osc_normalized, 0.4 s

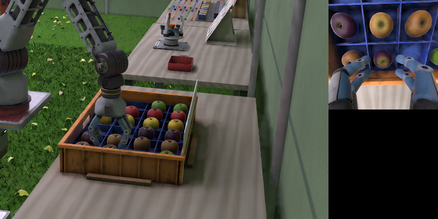R 750 -289 103, 1 0 -100, 100 -1 1, 58, tips 18 -37 146, 18 37 146, -18 37 146, -18 -37 146. Base. Camera 1075 -1788 797, -10 93 -35, 99 13 6

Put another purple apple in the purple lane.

[-0.003, 0.003, -0.168, 0.000, 0.000, 0.000, 0.30, 0.000, 0.025, 0.000, 0.000, -0.029, 0.000, 0.000, -0.022, 0.000, 0.000, 0.022, 0.000, 0.000, 0.000, 0.000]
